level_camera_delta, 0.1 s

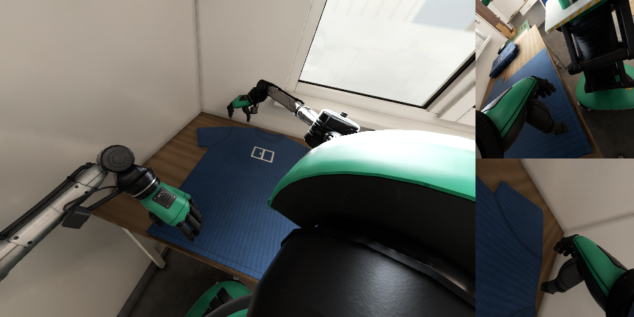R 54 404 731, 10 93 36, -95 -1 30, 77, tips 15 1 125, 21 93 125, 4 93 125, -12 94 121, -27 94 107. L -112 427 167, -1 100 -1, -96 -1 29, 76, tips 15 -2 125, 21 -93 126, 4 -92 125, -12 -93 121, -27 -94 107. Base. Head -48 38. Camera 1276, 8 69 72, 99 -11 0

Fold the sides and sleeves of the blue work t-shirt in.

R514521510502500499499t500500500i500500500m500500500r500500500l499501499 L505515504500500500499t500499500i500500500m500500500r500499500l500500500 B500500500 E500500
